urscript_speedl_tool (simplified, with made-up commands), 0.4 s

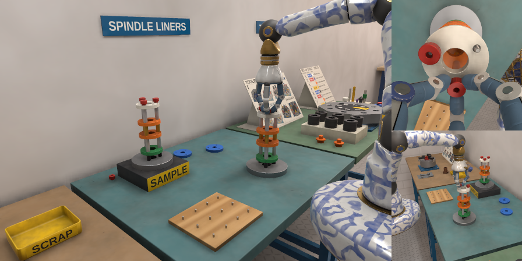R 239 230 975, 0 100 -1, 61 0 -79, 16, tips 0 -16 147, 14 8 147, -14 8 147. Base. Camera 1289, -1 29 96, 100 4 0

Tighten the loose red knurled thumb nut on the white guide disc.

speedl(in_tool([-0.001, 0.000, 0.001, 0.01, -0.01, 1.92]), a=5)
rq_move(253)
set_thumb([0.000, 0.000, 0.000])
set_index([0.000, 0.000, 0.000])
set_middle([-0.003, -0.001, 0.001])
set_base([0.000, 0.000, 0.000])
